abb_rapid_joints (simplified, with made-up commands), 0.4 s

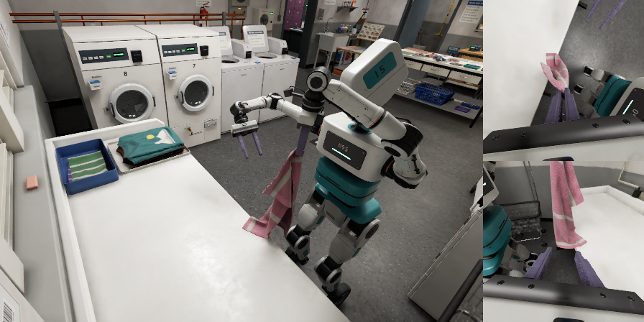R joints 115 86 -109 102 -36 74 -61, 411 -279 1068, 12 81 -57, 96 -24 -14, 59. L joints 134 4 -93 55 -50 112 3, 430 12 1260, -2 -5 -100, -82 -56 4, 7. Torso joints 349. Base. Camera 1037 528 1731, -47 -68 -57, -84 53 6
T_ROB_R: MoveAbsJ [115.1,86.3,-108.8,101.9,-35.8,74.3,-61.2], v10, fine, tool0;
T_ROB_R: g_MoveTo 59.1;
T_ROB_L: MoveAbsJ [133.5,4.3,-93.3,55.0,-49.9,111.7,3.0], v10, fine, tool0;
T_ROB_L: g_MoveTo 7.0;
Set_torso [349.4];
Set_base [0.0,0.0,0.0];

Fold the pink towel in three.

T_ROB_R: MoveAbsJ [115.0,86.4,-108.8,101.9,-35.8,74.3,-61.3], v10, fine, tool0;
T_ROB_L: MoveAbsJ [135.5,2.8,-96.0,54.7,-47.4,111.4,-10.3], v30, fine, tool0;
T_ROB_L: g_MoveTo 7.3;
Set_base [0.3,0.0,0.0];
